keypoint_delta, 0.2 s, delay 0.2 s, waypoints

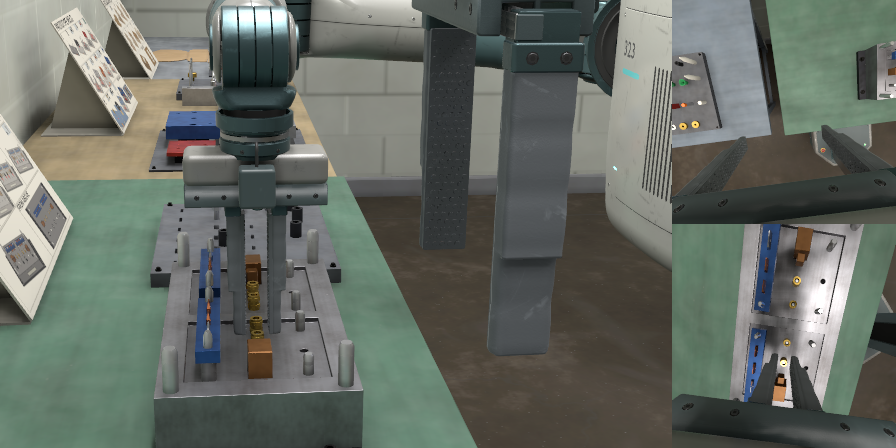R -71 362 866, 0 100 0, 99 0 12, 21. L 70 158 444, 0 100 0, -12 0 99, 128. Base. Camera 435, 0 29 96, 100 -1 0

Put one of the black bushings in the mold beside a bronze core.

R477449626500500501500500501 L500500500500500500500500500 B500500500
